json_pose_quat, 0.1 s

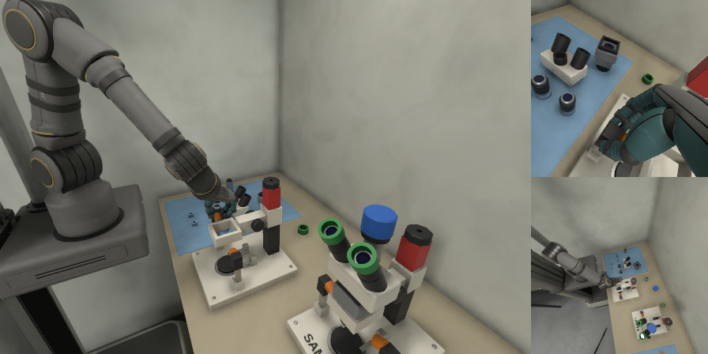R 350 -116 914, -20 34 -92, 98 2 -20, 16, tips 13 24 104, 18 52 105, 4 52 105. Base. Camera 219 -658 1284, 40 80 -44, 89 -45 -1
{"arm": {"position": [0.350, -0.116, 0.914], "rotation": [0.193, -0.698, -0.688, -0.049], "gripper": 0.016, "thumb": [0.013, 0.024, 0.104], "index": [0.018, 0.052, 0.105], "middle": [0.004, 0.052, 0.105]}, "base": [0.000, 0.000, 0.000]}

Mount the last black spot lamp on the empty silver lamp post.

{"arm": {"position": [0.351, -0.115, 0.909], "rotation": [0.188, -0.691, -0.697, -0.048], "gripper": 0.002, "thumb": [0.013, 0.038, 0.099], "index": [0.017, 0.043, 0.102], "middle": [0.004, 0.045, 0.102]}}
